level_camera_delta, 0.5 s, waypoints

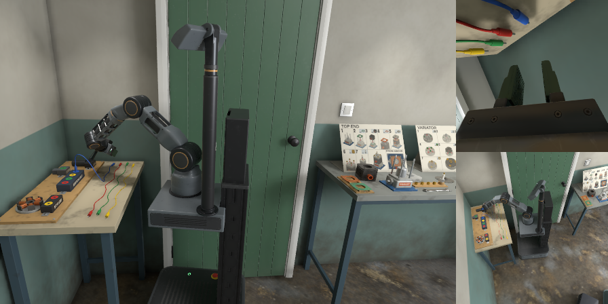R -629 539 1519, 15 59 80, -92 -22 33, 30. Base. Camera 631, 1 32 95, 100 -5 0

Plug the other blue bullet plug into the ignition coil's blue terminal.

R500536514508472473500 B500500500
